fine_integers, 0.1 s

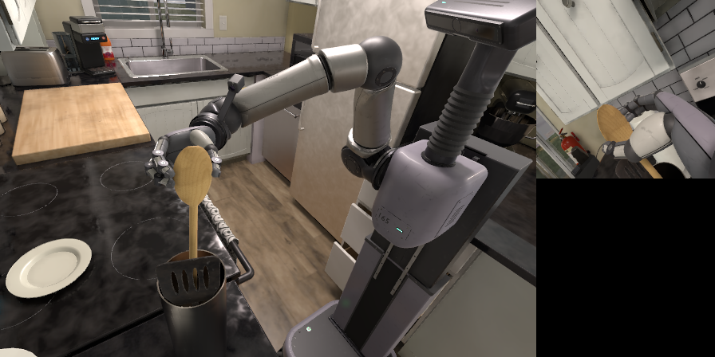R 570 -78 398, 16 99 -5, 98 -15 8, 42, tips 13 12 105, 20 67 105, 5 67 105, -8 37 47. Camera 661 198 599, -49 -64 -59, -83 56 8
56987,-7807,39836,-13334,-12337,-13521,4241,1259,1163,10453,1957,6663,10528,471,6664,10514,-840,3664,4673

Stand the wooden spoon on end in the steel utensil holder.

57721,-8425,33618,-13500,-11874,-13471,2771,1383,3131,10143,1884,5692,10413,538,5702,10276,-838,3668,4666
